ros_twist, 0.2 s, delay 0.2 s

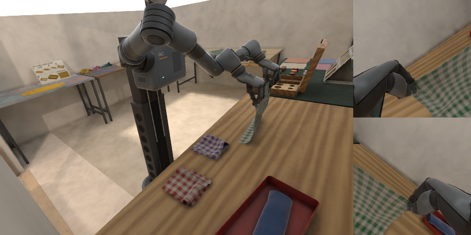R 556 41 1044, 11 5 -99, 99 2 11, 0, tips 17 42 123, 24 53 126, 6 48 125, -13 48 121. L 555 298 1036, 11 -5 -99, -99 -1 -11, 0, tips 15 -42 124, 24 -52 125, 6 -52 125, -13 -48 121. Base. Camera 749 -716 1379, -58 66 -47, 78 61 -11

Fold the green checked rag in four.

right_twist: {linear: {x: 0.074, y: 0.002, z: -0.068}, angular: {x: -0.01, y: -0.09, z: 0.00}}
right_gripper: {position: 0.000}
right_thumb: {thumb_x: 0.000, thumb_y: 0.000, thumb_z: 0.000}
right_index: {index_x: 0.000, index_y: 0.000, index_z: 0.000}
right_middle: {middle_x: 0.000, middle_y: 0.000, middle_z: 0.000}
right_ring: {ring_x: 0.000, ring_y: 0.000, ring_z: 0.000}
left_twist: {linear: {x: 0.073, y: -0.001, z: -0.066}, angular: {x: 0.01, y: -0.09, z: 0.00}}
left_gripper: {position: 0.000}
left_thumb: {thumb_x: 0.000, thumb_y: 0.000, thumb_z: 0.000}
left_index: {index_x: 0.000, index_y: 0.000, index_z: 0.000}
left_middle: {middle_x: 0.000, middle_y: 0.000, middle_z: 0.000}
left_ring: {ring_x: 0.000, ring_y: 0.000, ring_z: 0.000}
cmd_vel: {linear: {x: 0.000, y: 0.000}, angular: {z: 0.00}}
